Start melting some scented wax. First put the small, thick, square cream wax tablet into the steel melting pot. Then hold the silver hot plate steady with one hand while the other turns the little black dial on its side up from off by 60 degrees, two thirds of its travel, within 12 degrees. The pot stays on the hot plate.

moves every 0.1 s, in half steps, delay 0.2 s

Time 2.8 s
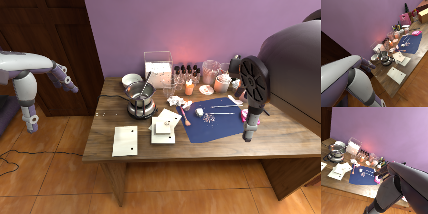C545 R547571317500600500524500597106t516488636i528615637m506616638r482616634 L443571321500600501475501403106t517512636i528385637m506384638r482384634

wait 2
Rr501490502
Rr504459498
Rr506431479
Rr505431459
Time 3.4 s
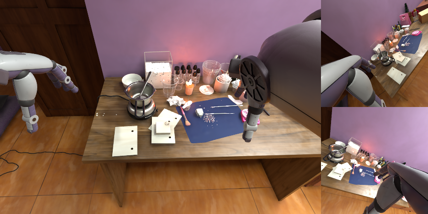C545 R547571317500600500524500597106t516488636i528615637m506616638r483614634 L443571321500600501475501403106t517512636i528385637m506384638r482384634

Rr503459464
Rr501483474
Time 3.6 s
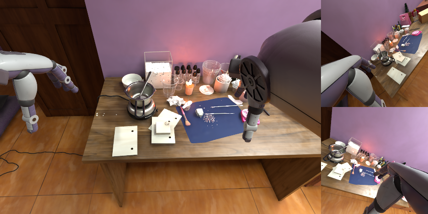C545 R547571317500600500524500597106t516488636i528615637m506616638r487560625 L443571321500600501475501403106t517512636i528385637m506384638r482384634

Rr500495488
Rr500497492
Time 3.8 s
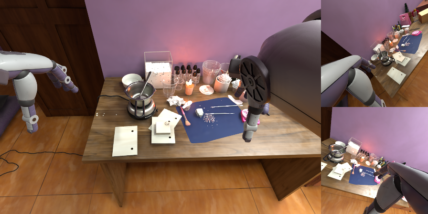C545 R547571317500600500524500597106t516488636i528615637m505616638r489536602 L443571321500600501475501403106t517512636i528385637m505384638r482384634

R494506508500498500500t500506501i499494501m500494500
R485514522500496502500t500511501i499489501m500488500
